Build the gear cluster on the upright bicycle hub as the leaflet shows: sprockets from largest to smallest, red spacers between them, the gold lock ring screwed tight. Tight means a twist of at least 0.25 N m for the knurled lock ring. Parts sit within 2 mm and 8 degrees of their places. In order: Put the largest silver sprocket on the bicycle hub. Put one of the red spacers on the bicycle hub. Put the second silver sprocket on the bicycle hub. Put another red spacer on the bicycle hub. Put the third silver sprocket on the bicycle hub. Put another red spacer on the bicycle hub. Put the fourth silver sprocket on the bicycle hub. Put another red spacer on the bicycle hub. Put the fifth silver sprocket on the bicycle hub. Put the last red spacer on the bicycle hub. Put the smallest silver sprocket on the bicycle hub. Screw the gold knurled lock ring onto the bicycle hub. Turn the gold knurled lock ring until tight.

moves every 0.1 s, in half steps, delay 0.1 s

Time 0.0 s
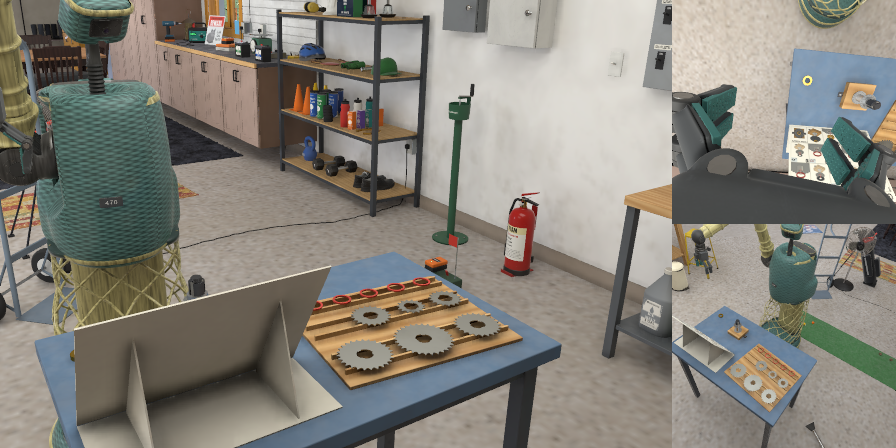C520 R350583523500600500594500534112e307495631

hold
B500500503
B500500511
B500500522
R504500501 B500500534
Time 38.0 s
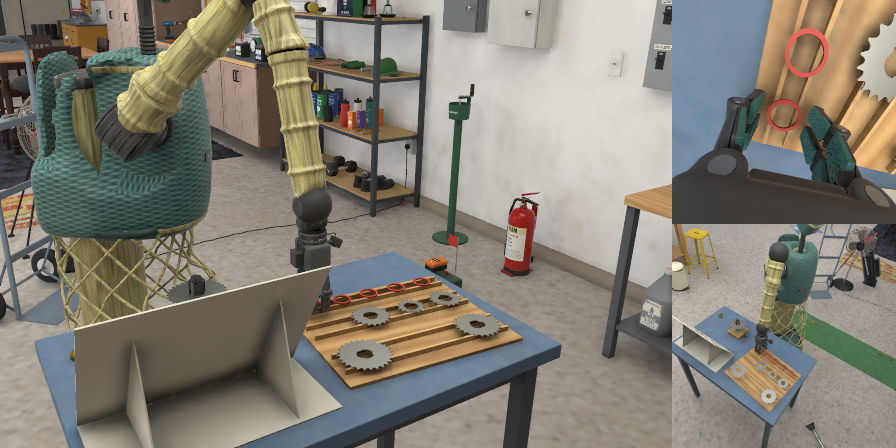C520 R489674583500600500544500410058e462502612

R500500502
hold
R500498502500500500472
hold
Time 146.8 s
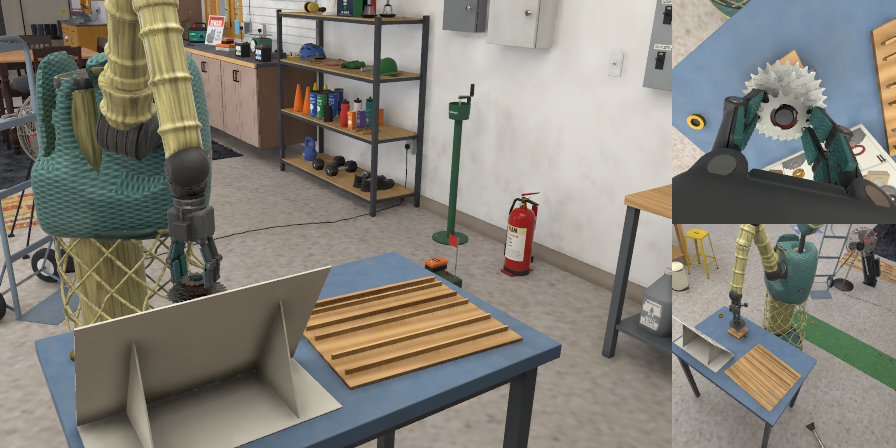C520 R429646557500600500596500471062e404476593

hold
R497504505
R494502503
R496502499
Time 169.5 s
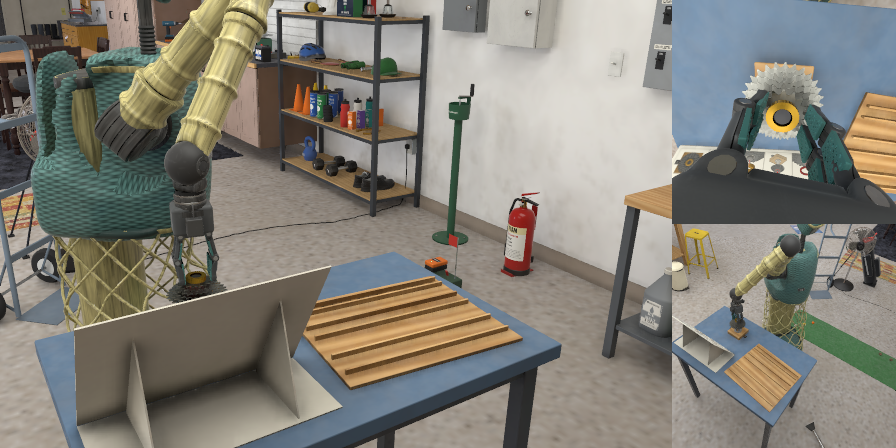C520 R429645558500600500591500541050e460495629

R500500500498396500500
R498498500500396500500
R500498502500394500500e420458452
R498500502498394500500
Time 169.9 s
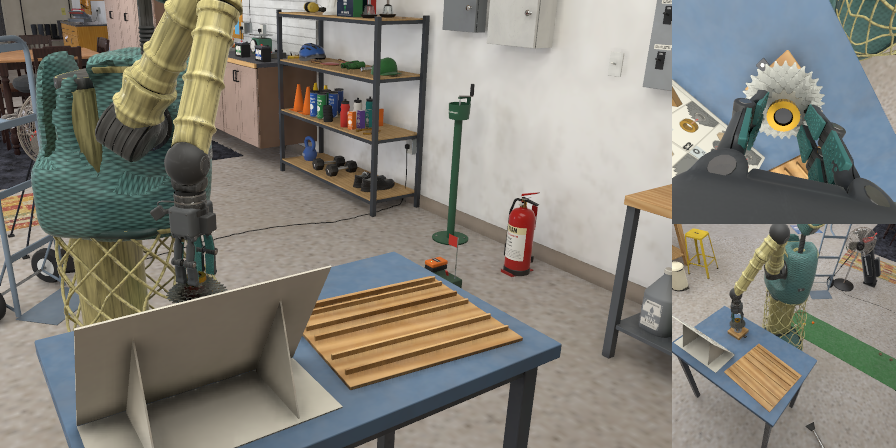C520 R429645558500600500532500595050e443484619

R500500502498402500500e431474460
R500498500500420500500
R500498500500444500500
R500498500500472500500
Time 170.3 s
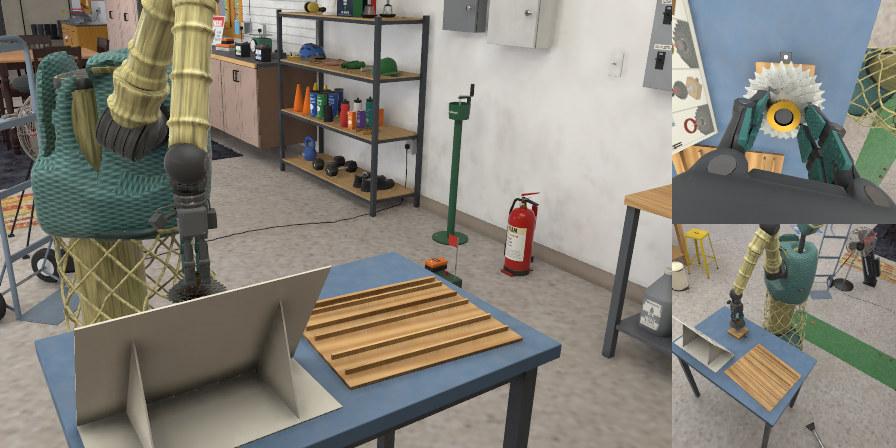C520 R429645558500600500465500594050e428478610

hold
R500500502
hold
R500500502500500500500
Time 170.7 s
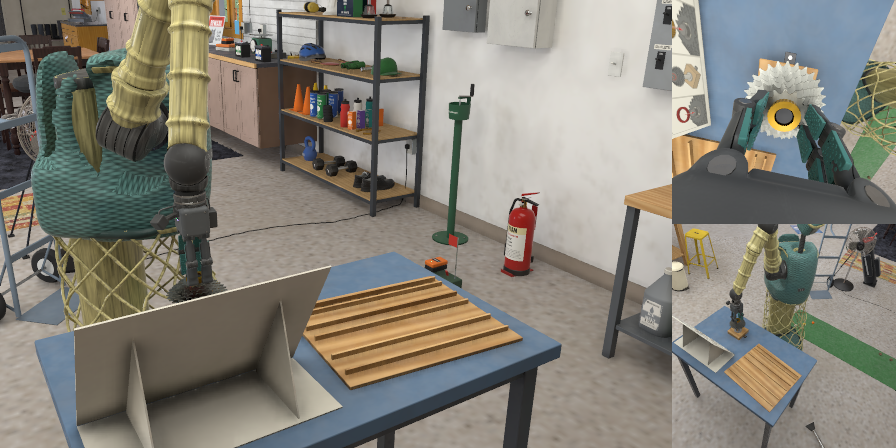C520 R429645558500600500458500591050e425478608

hold
hold
hold
R500500502500524500483
R500500502500552500500e539512523
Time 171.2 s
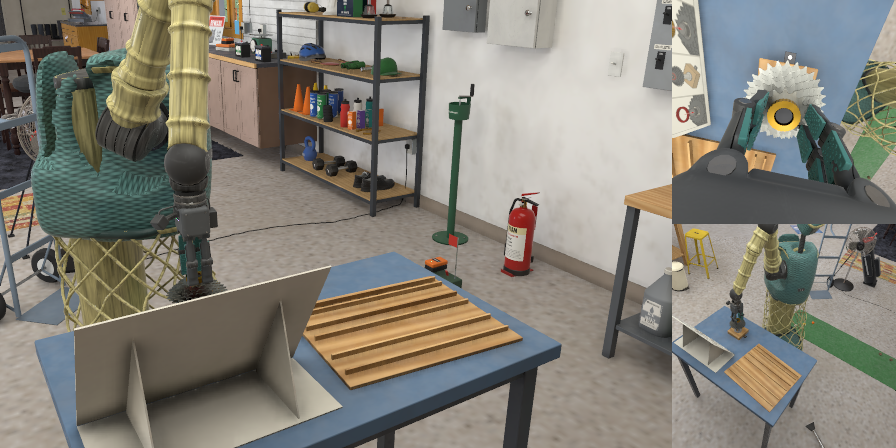C520 R429645558500600500460500592050e425478609

R500500502500578500500
R501498504500596500500e571528544
R501498504502604500500
R501498504502604500494e589542553
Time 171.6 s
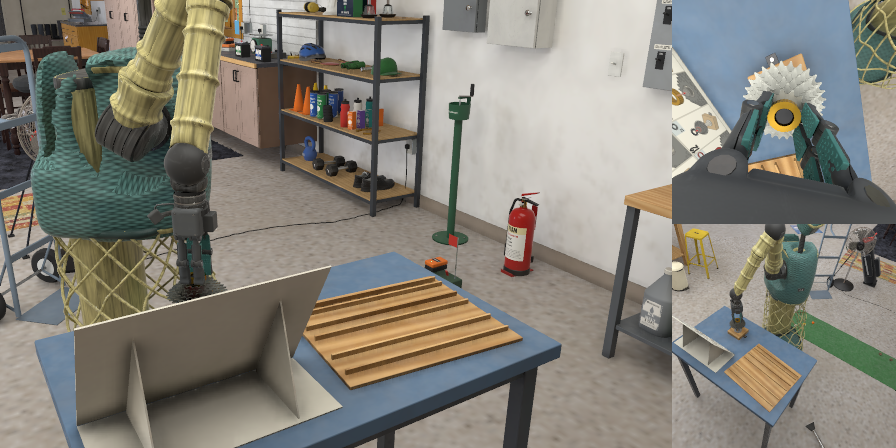C520 R429645557500600500522500597038e437481615

R501498504502604500500
R501498506502606502500e585554551
R501500506502606502500e583558552
R501500506502604502500e574558545
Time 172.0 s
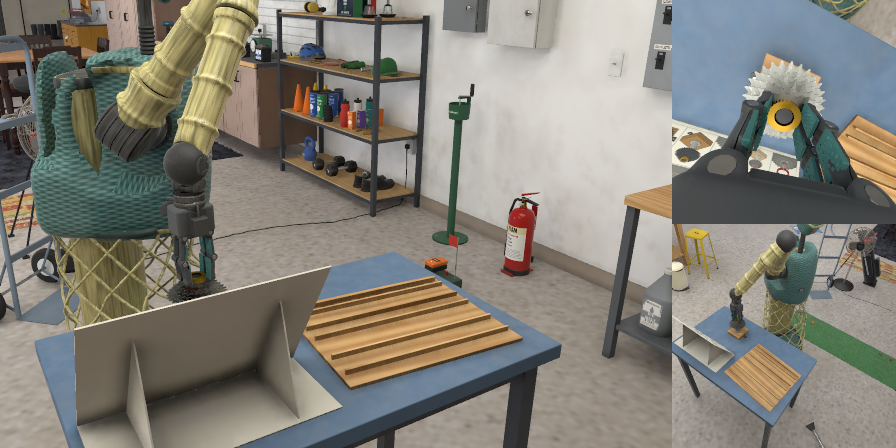C520 R429645557501600500586500551038e454491626

R503500506502604500500e569558540
R503500506502606500500
R503500506502604500500e553552531
R503500506502604500500
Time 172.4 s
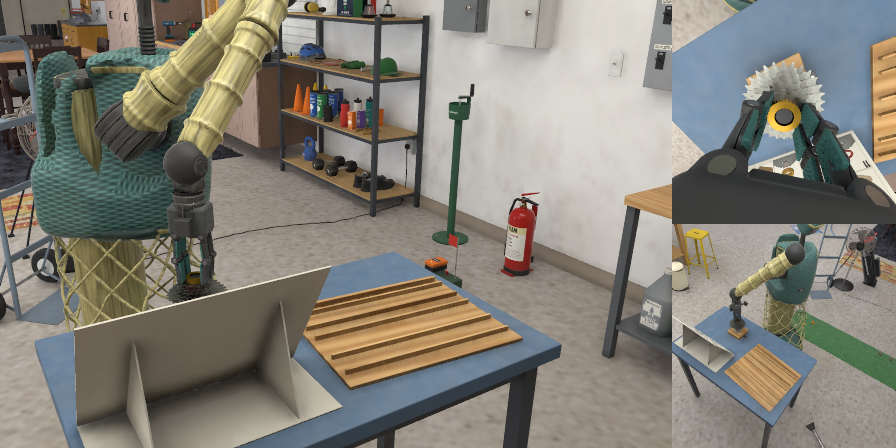C520 R428645557500600499596499473038e468503634

R505500507502606500500e541548525
R505500507502606500500e539548523
R505500505502606500500e534546520
R505500505502604500500e530542517
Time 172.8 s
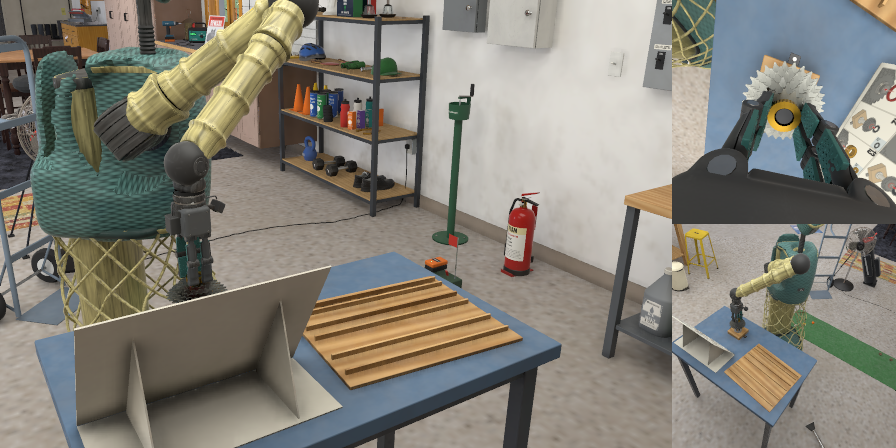C520 R428645557500600499547499412038e478514640

R505500505502604498500e527540515
R507500505502604498500e525538514
R507500505502604498500e521536512
R507500505502602498500
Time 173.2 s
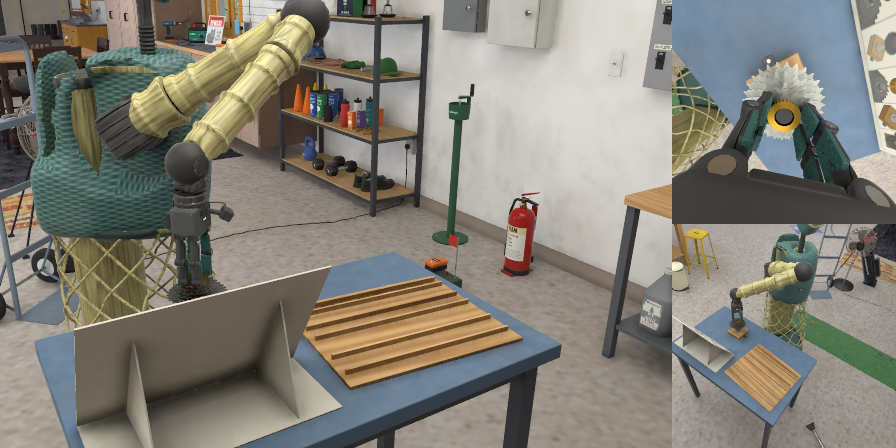C520 R428645557499600499470499405038e484523644

R507500505502600498500e516530509
R507500503502600498500e518532509
R507500503502600498500e516528507
R505500503502600498500e513526506
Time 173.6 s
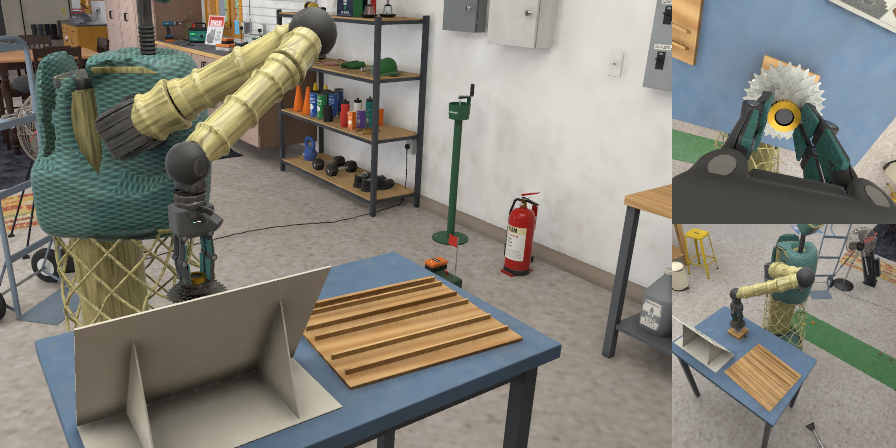C520 R428645558499600500412499453038e488531646

R505500503502586498500
R505500503500568498511e507516505
R505500503500526498500
R505500503502474498500e497490496
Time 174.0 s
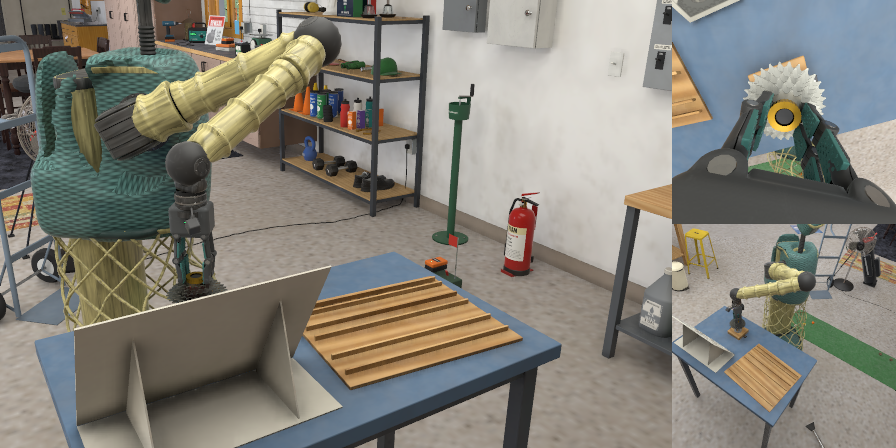C520 R429645558499600500400499508045e491536648

R500498500502434498500
R498498500500412500500e486472490
R498498500498402500500e487474494
R500500502498398500500e484472493
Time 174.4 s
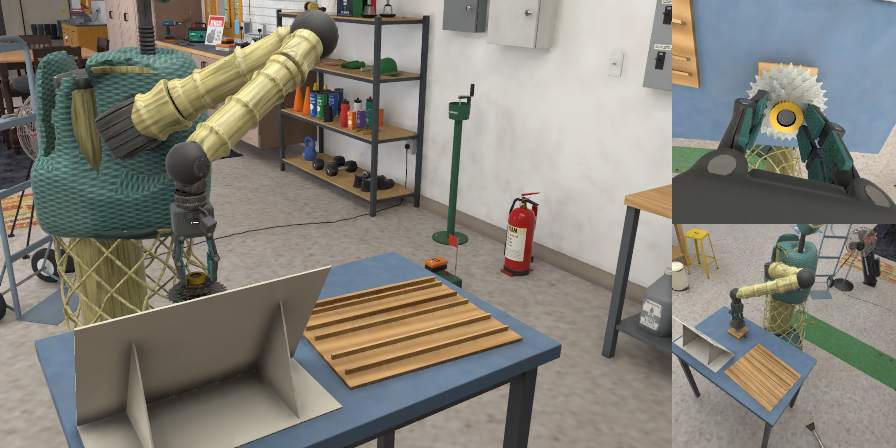C520 R429645558500600500410500457049e489532646

R500498502500398500500e482468489
R500498500500398500500e482468489
R500500500500398500500e479466488
R498500500500398500500e479466486
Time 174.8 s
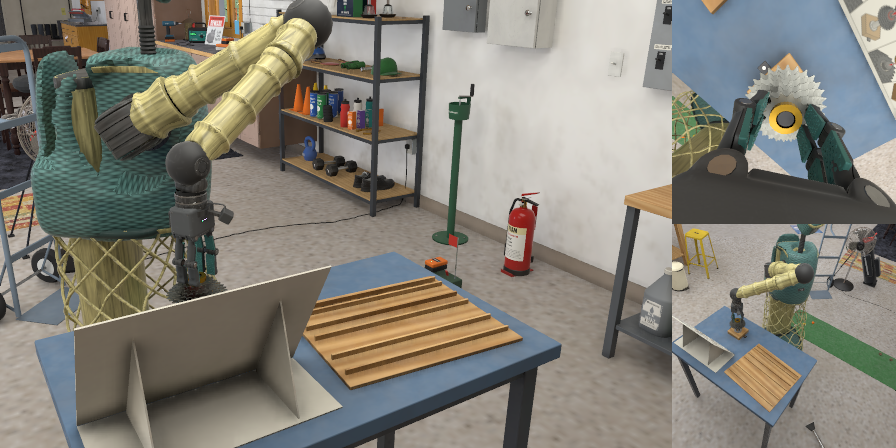C520 R429645558500600500467500406049e485525644

R500498500500398500500
R500498500498400500500e473462487
R500498502498400500500e473464489
R500500502500396500500e470460483
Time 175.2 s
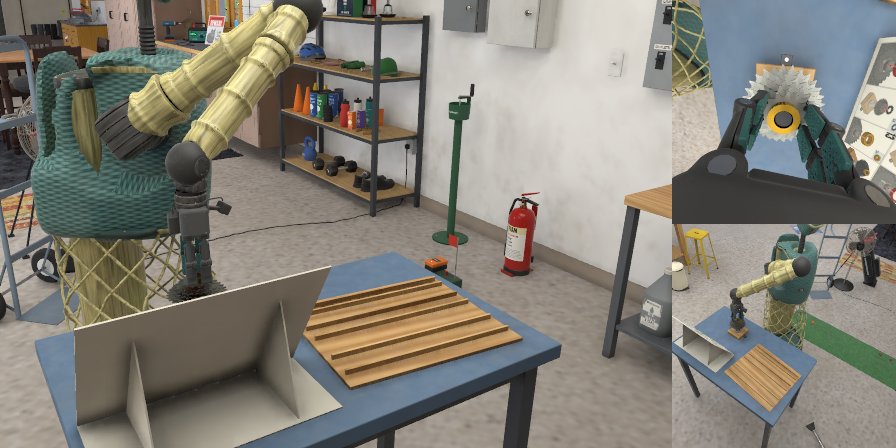C520 R429645558500600500543500410049e480517641

R500498500500394500500e465458478
R498498500500394500500
R498498500500394500500e459452475
R500500502498394500500
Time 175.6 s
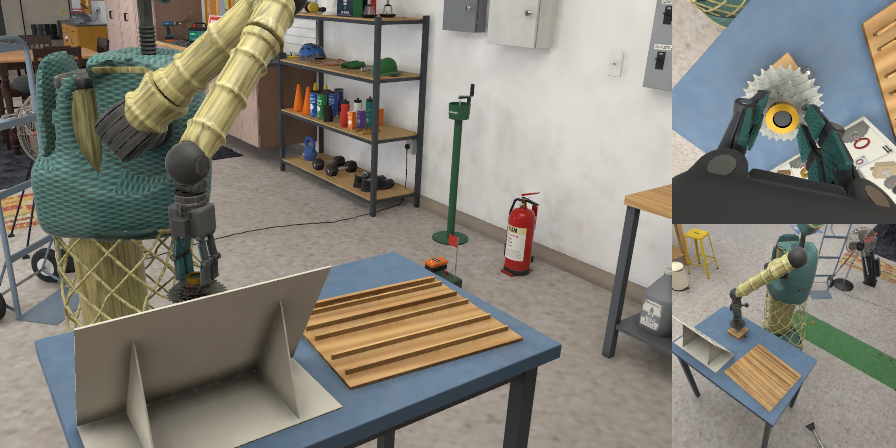C520 R429645558500600500595500470049e472507636

R500500500498394500500e450450471
R500498500500394500500
R500498500500394500500e438450465
R498498500498394500500
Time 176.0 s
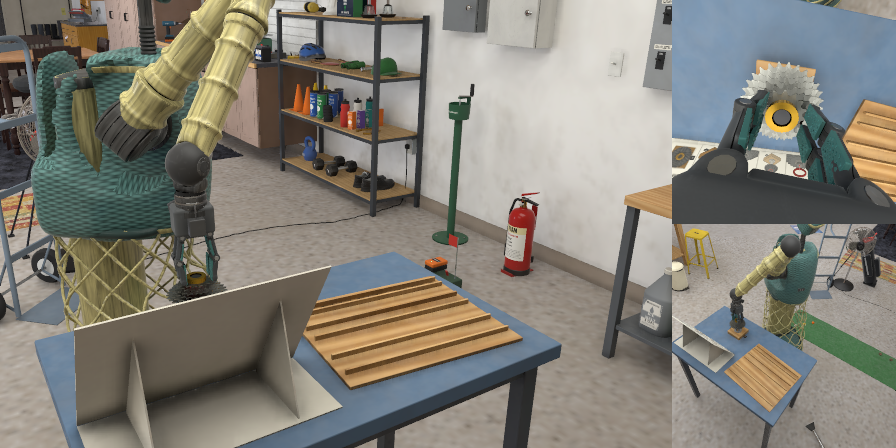C520 R429645558500600500587500549049e460496629

R498500502498394500500e427452457
R500498502500394500500
R500498500500394500500e422460452
R500500500500394500500
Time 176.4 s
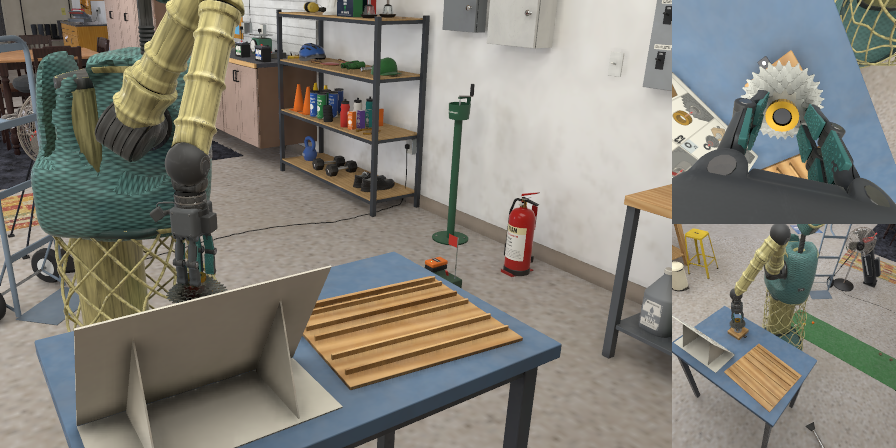C520 R429645558500600500523500597049e444485620

R500500502498400500500
R500498500498418500500e443480468
R498498500500442500500
R500500502500472500500
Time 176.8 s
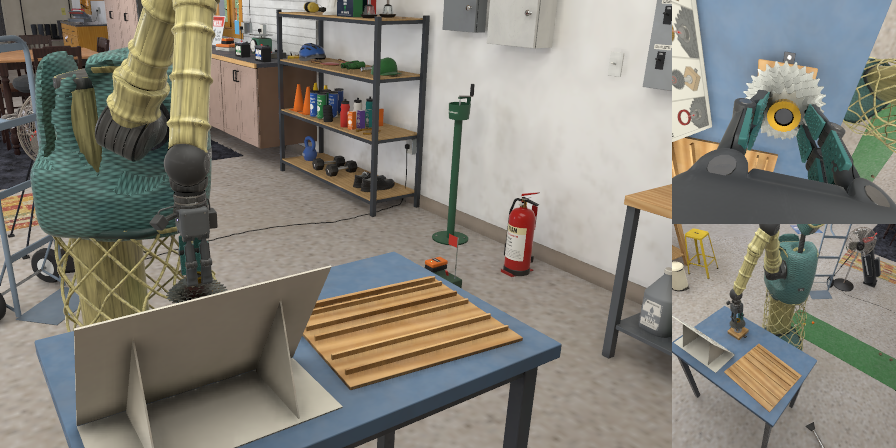C520 R429645558500600500456500590049e428478610

hold
hold
R500498502500524500484
R500500500500550500500e539512523
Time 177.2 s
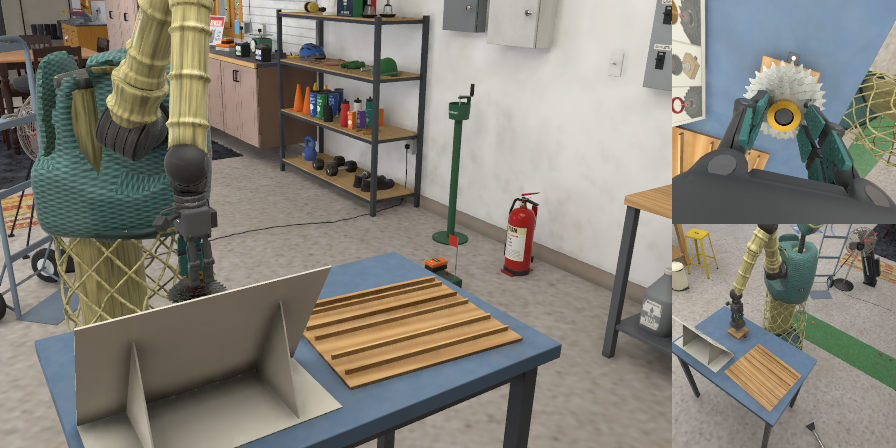C520 R429645558500600500451500587049e426478608

R500500500500574500500
R501500504502592500500
R503500504502600500500e580534548
R503500504502600500495
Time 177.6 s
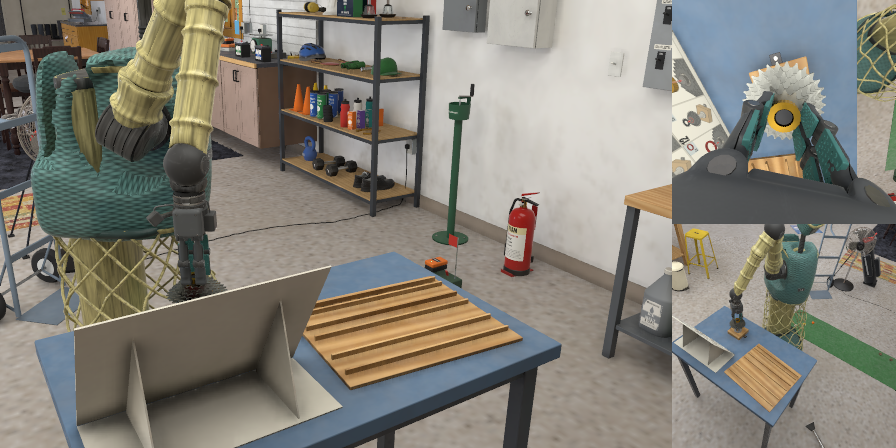C520 R429645558501600500510500600037e436481615

R503500504500600502500e587548551
R503500504502602502500e587552551
R503500504502600500500e578554547
R503500504500600500500
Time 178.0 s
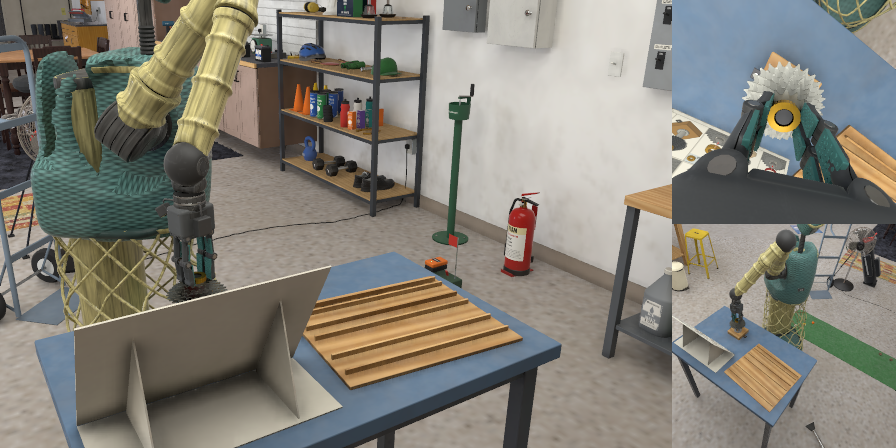C520 R429645557500600500577500564037e454491625

R503500504500600500500e564552539
R503500504502600500500
R503500504502602500500e553552531
R503500504502602500500
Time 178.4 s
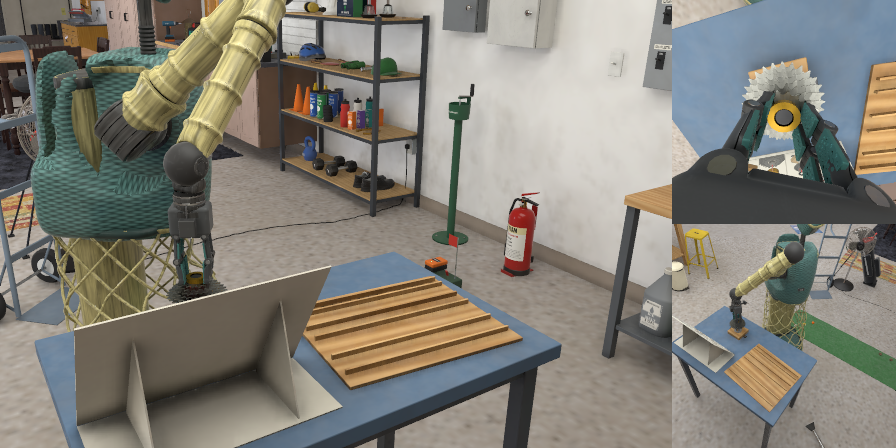C520 R428645557500600500600500492037e467502633

R505500503500600500500e542548527
R505500503502600500500
R505500503502600500500e537546522
R505500503502600500500
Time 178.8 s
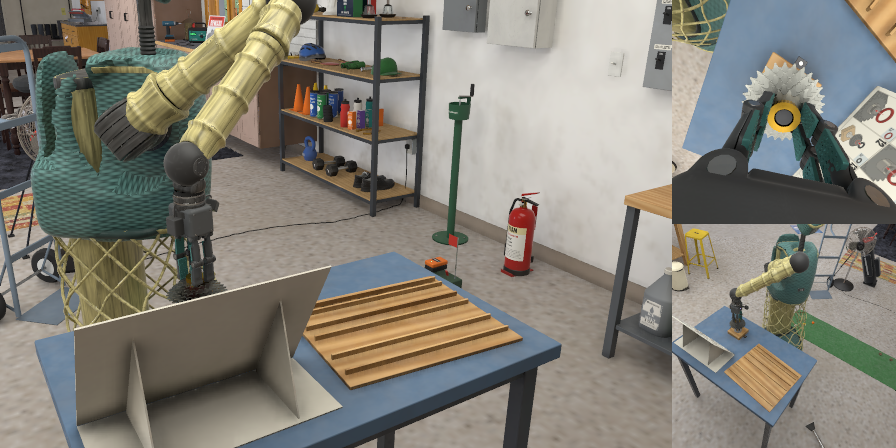C520 R428645557500600500566500425037e476512639

R505500503502602500500e530542519
R505500503502600500500
R505500503502600500500e523534512
R505500503502600500500e523534512
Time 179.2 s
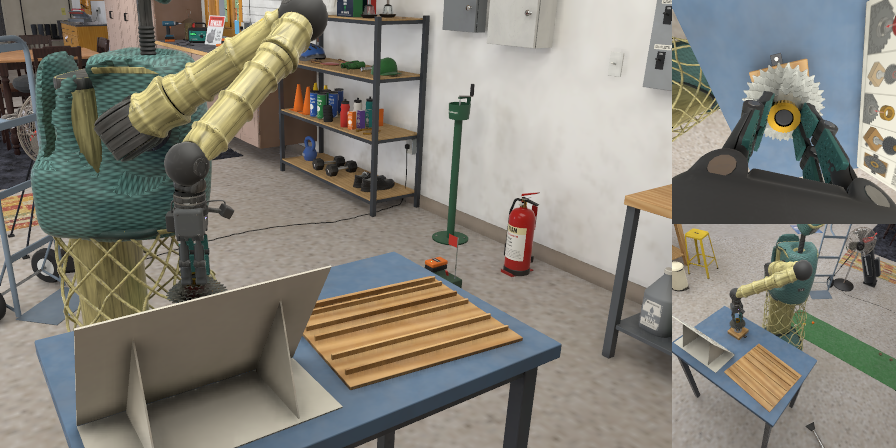C520 R428645557500600500495500400037e483521643

R505500503502600500500e520534510
R505500503502600500500e518534511
R505500505502600498500
R505500505500602498500e514530510
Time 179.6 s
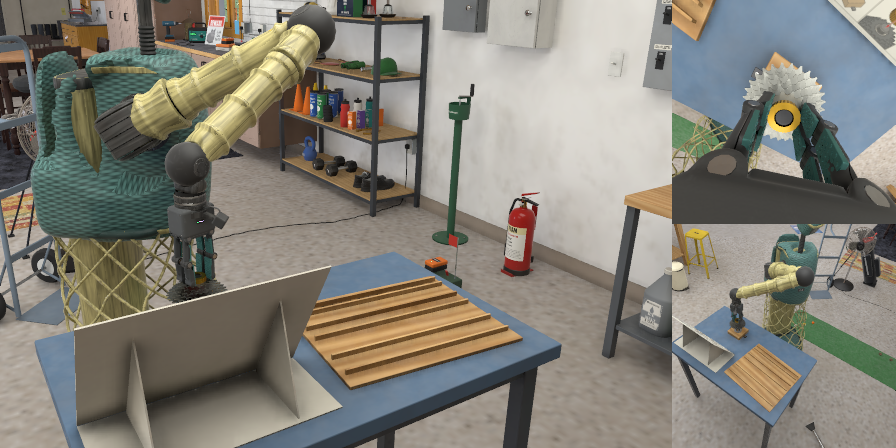C520 R428645557500600500426500432037e488529645

R505500505502602498500e518534509
R505500505502598500500
R505500505502582500500e509520504
R505500505502556498513
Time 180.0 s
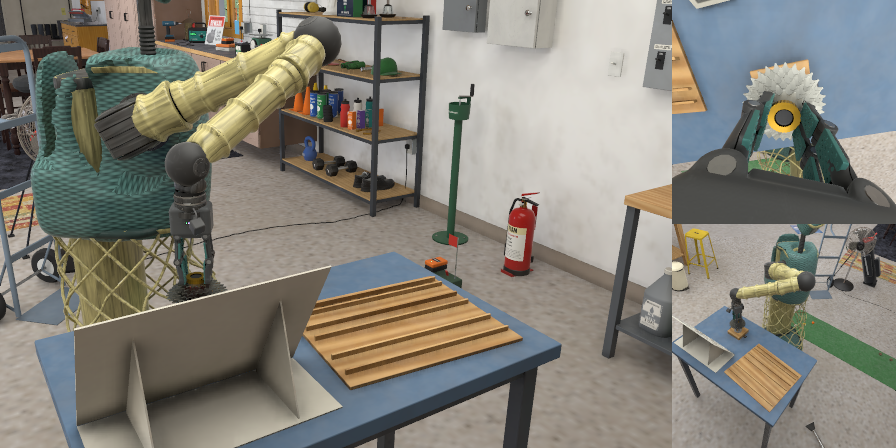C520 R428645557500600500400500501037e491535647

R505500505502508498500
R505500505502460500500e493488497
R500498502500426500500e491484496
R498500500500408500500
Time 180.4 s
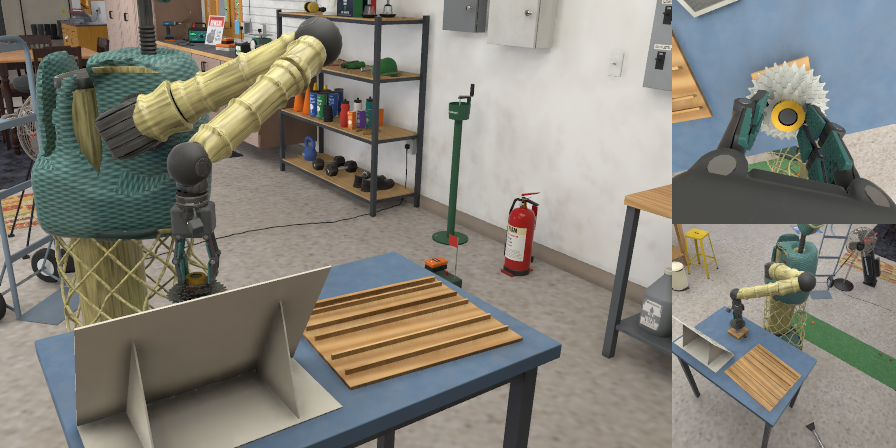C520 R429645558500600500400500494050e491536648

R498500500500402500500e486470488
R498498500500400500500e486472490
R500498500500400500500e484472491
R500498500500400498500e484468491
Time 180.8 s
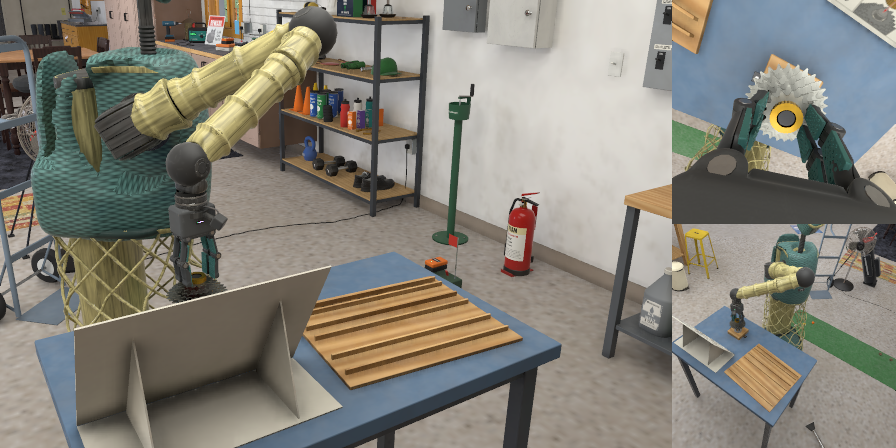C520 R429645558500600500431500427050e488530646

R498500500500400498500
R498500500498400500500e480466490
R500498500498398500500
R502498502500396500500e478464490
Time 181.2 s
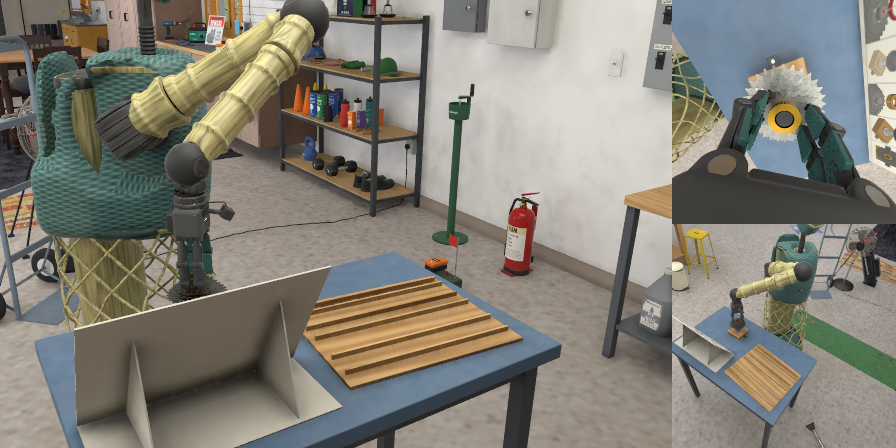C520 R429645558500600500501500400050e484523643

R500498500500396500500
R498500500498396500500e473462485
R500498500498396500500
R500498502500394500500e468458482
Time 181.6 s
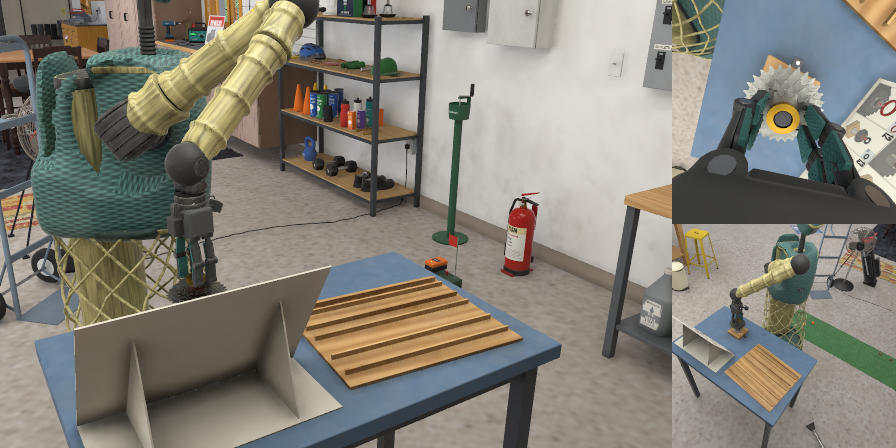C520 R429645558500600500573500432050e478514640

R500500502500394500500
R500500500498396500500e459454475
R500498500498396500500
R498498500500396500500e449452469
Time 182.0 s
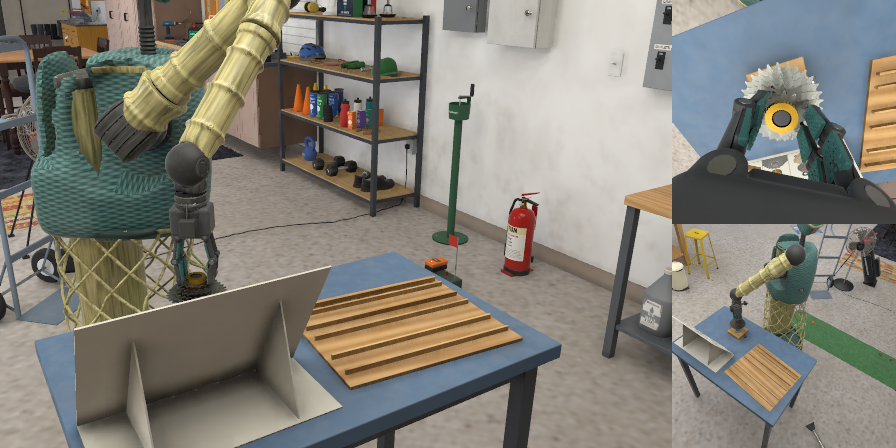C520 R429645558500600500600500507050e469504634

R498498500500396500500
R500500500498396500500e438450465
R500498502498396500500
R500498502500396500500e427452459
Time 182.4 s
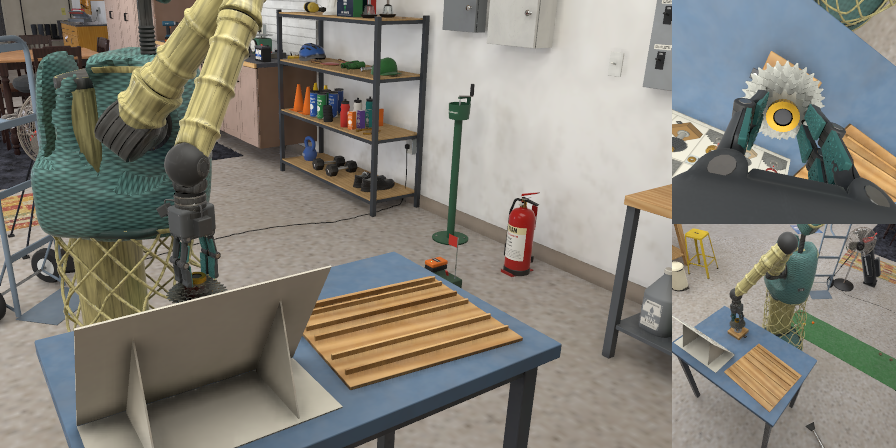C520 R429645558500600500564500577050e456493627

R498498500500396500500
R498500500498396500500e422462453
R500500500498408500500
R500498502500428500500
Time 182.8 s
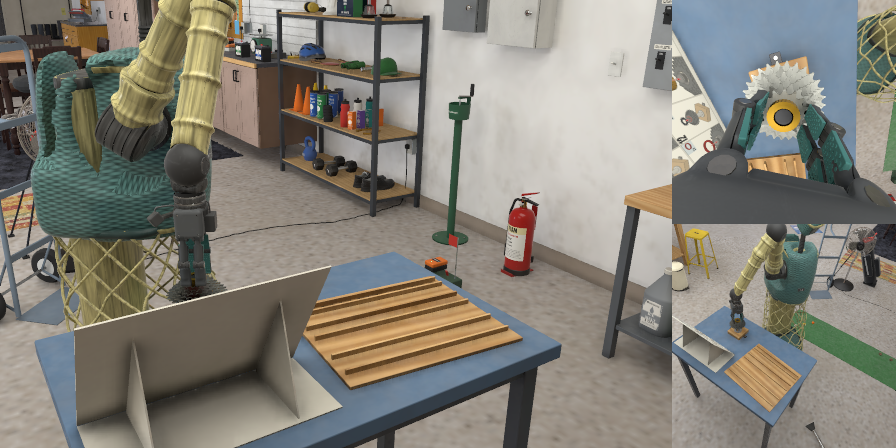C520 R429645558500600500490500599050e439483616

R500498502500454500500
hold
hold
hold
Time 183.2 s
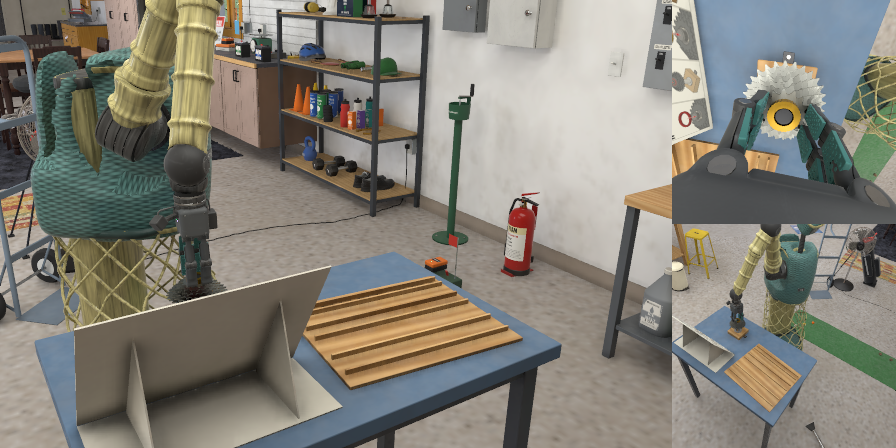C520 R429645558500600500462500593050e431479611

R500500500500524500460
R500500498500550500460e543516524
R500500500500574500460
R502498502500590500490e576534545
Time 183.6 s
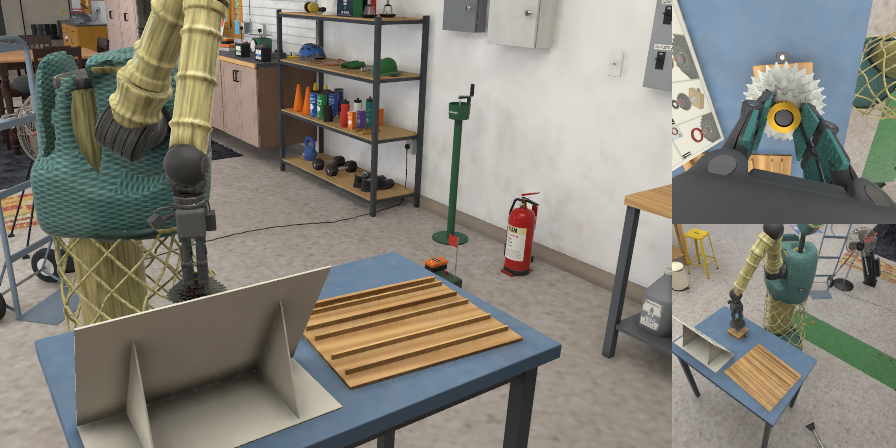C520 R429645558500600500488500599038e435481613

R502498502502598500490
R502498502502600500490e583548550
R502498502502600502500
R502498502502598502500e573552543
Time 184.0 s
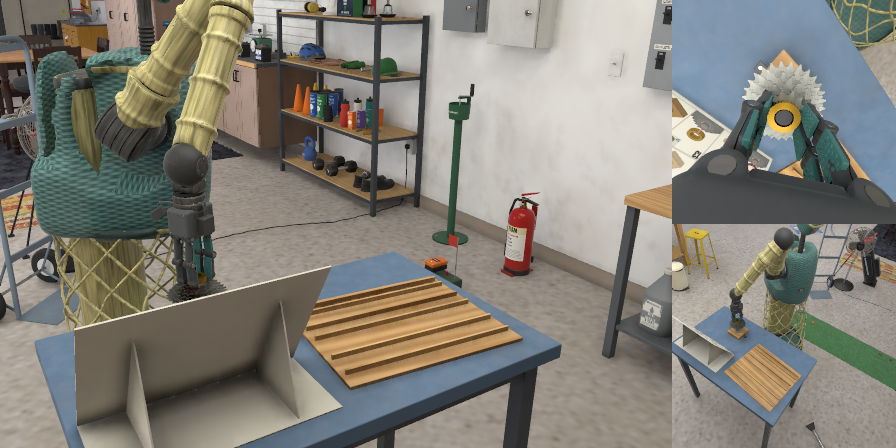C520 R429645557501600500559500581038e451489623

R502498502500598500500e566552539
R502500502500598500500
R502500502500600500500e553550533
R502500502500600500500e551552531
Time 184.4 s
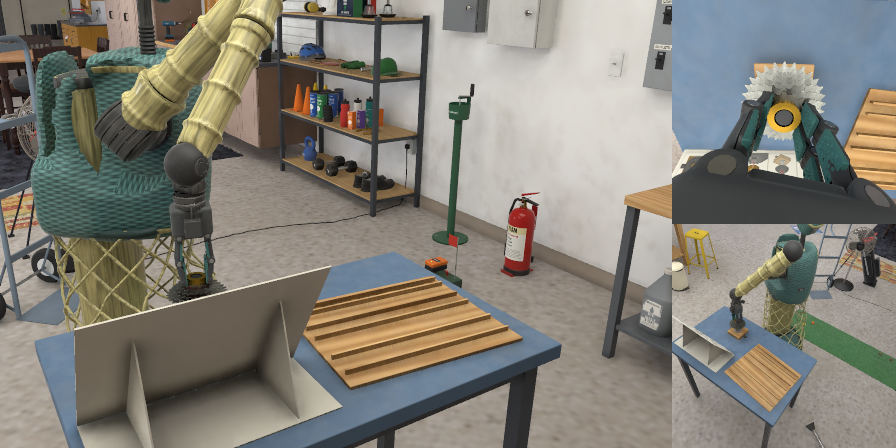C520 R428645557500600500598500518038e465500632

R502500502502598500500e546548526
R502498502502598500500
R502500502502600500500e534542520
R503500504502600500500
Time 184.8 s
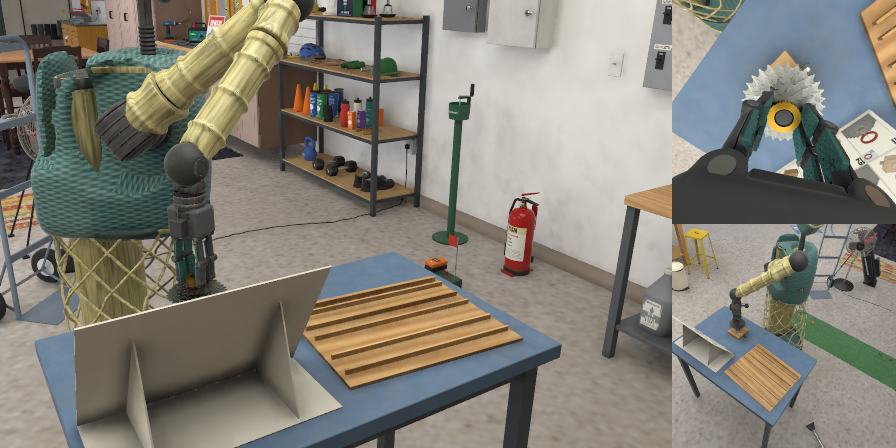C520 R428645557500600500583500445038e475511638

R505500503500598500500e528540517
R505500503502598500500e530540517
R505500503502598500500
R502500502502596500500e522534510
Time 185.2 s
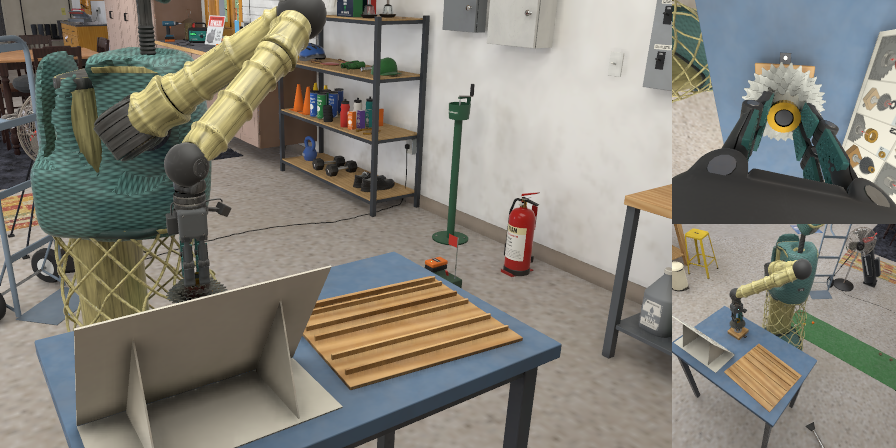C520 R428645557500600500521500402038e482520642

R502500502502580500500
R505500503502560500500
R505500503502552498500e509516506
R504500501502550498500
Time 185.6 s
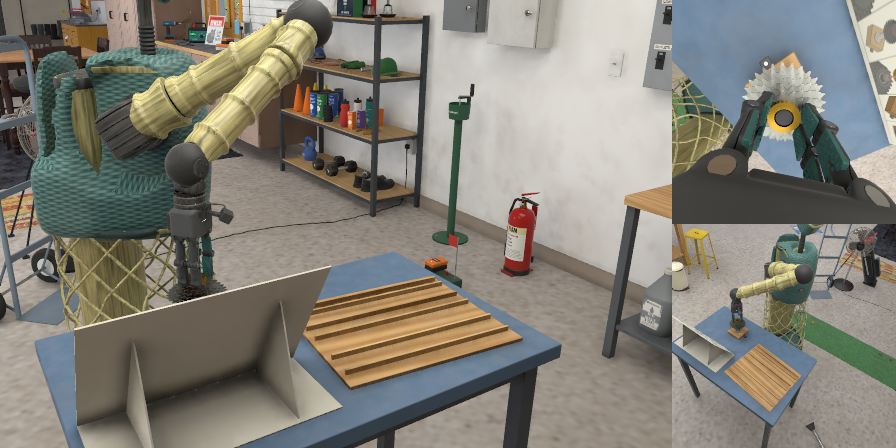C520 R428645557500600500465500406038e486526644

R504500501502550500500
R504500501502552498500e509512502
R504500501502552498500
R505500503502550498500
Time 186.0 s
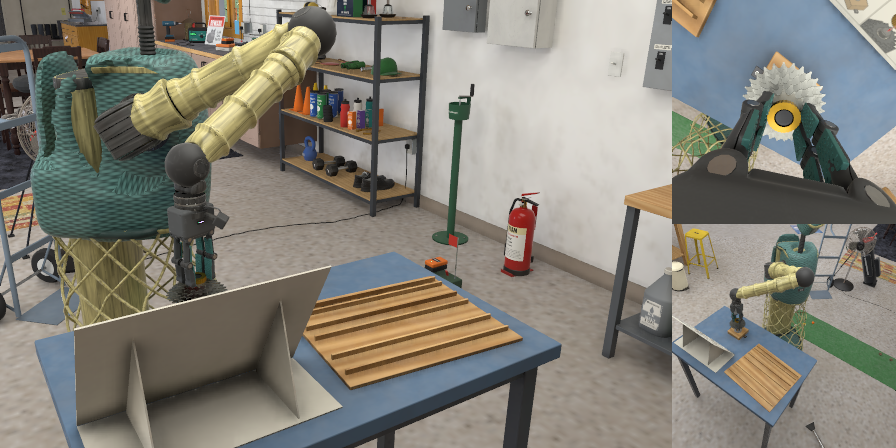C520 R428645557499600500432499427038e488530645

R504500501500550498500e507512503
R504500501500550498500
R505500503502538498500
R504500501502524498500e504506501
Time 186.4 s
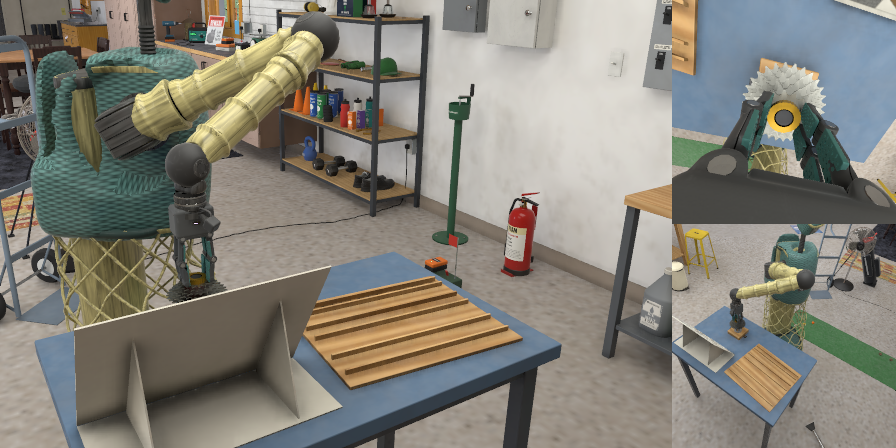C520 R428645557499600500410499456038e490533646

R504500501500520498500
R505500503500518498500
R500500502500498500500
hold
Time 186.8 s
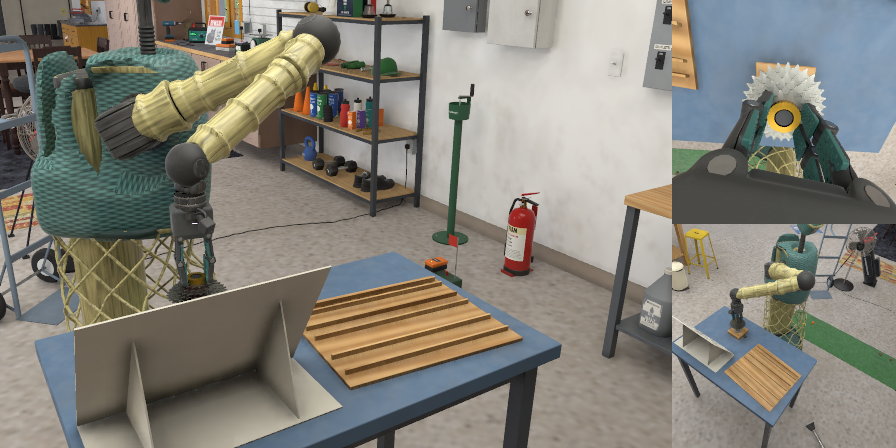C520 R428645557499600500406499467038e490535647

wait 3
R500500502500498500500
R500500500500502500500
R500500500500504500500
R500500500500506500500
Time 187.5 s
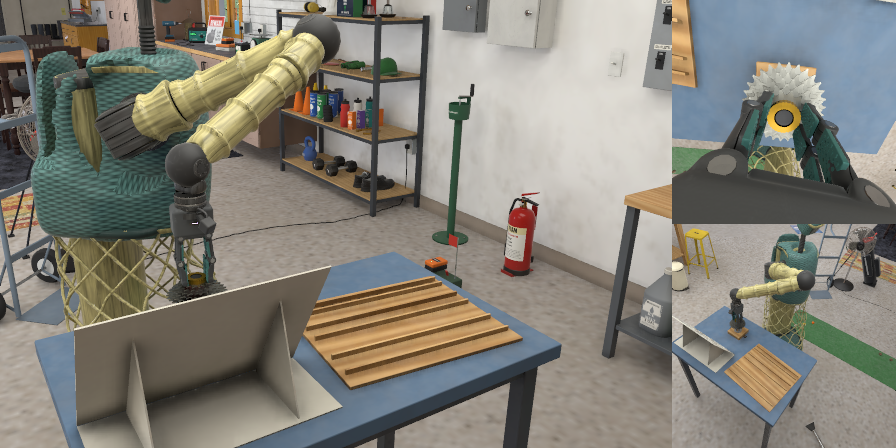C520 R428645557499600500406499465038e490534646

hold
hold
R500500500500502500526
hold
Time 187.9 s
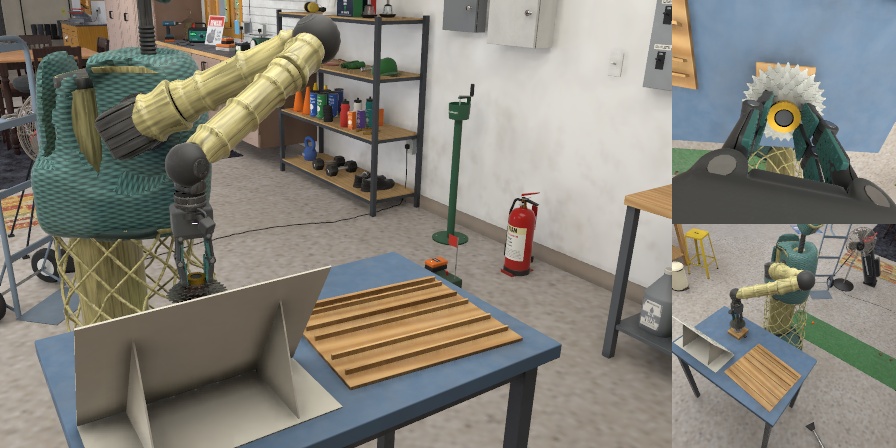C520 R428645557499600500406499467038e490534646

Re502506502
hold
hold
hold
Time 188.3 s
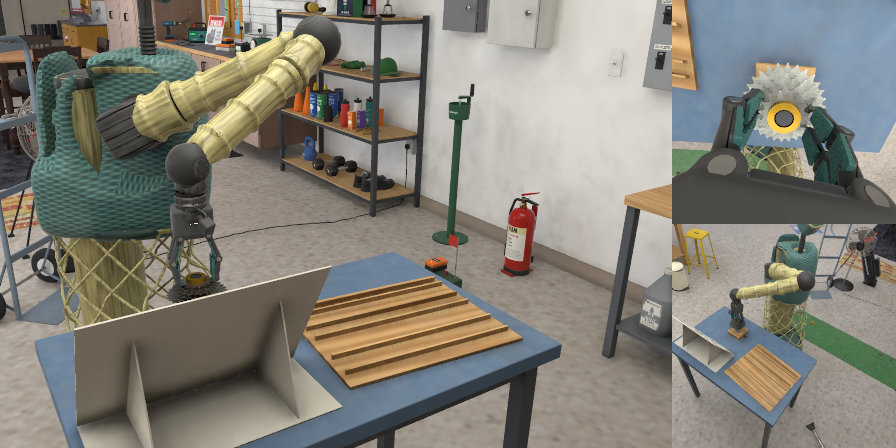C520 R428645557499600500405499468064e491535646

R500494502500500500506
R498476502
R496454503
R492430512e484466535
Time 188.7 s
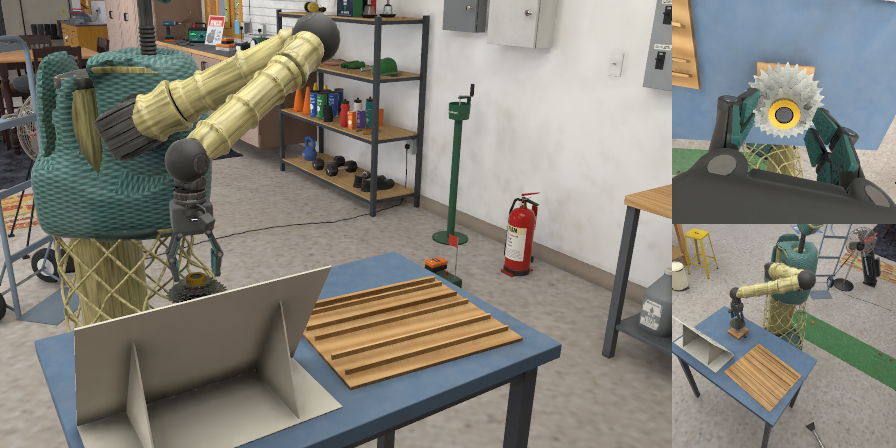C520 R428642557499600500405499468070e490533648

R488416523e479462549
R485416527e475460551
R483426528e476466547
R487446519
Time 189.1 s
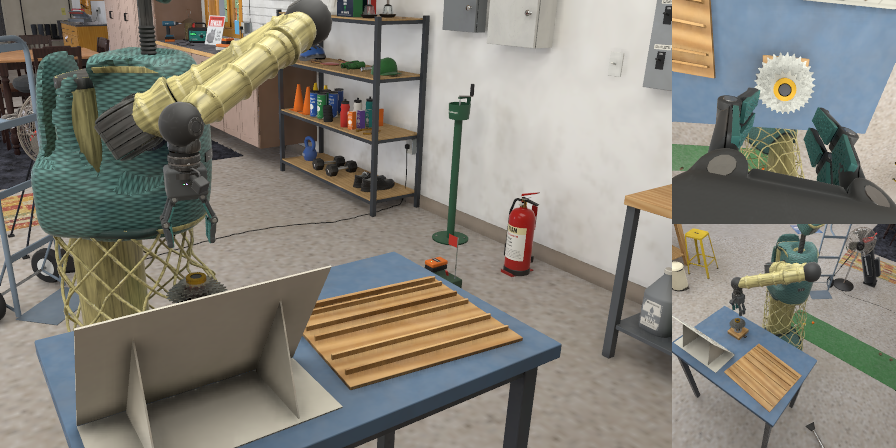C520 R426624562500600499405500467070e485525657

R496466509
R500484502
hold
hold
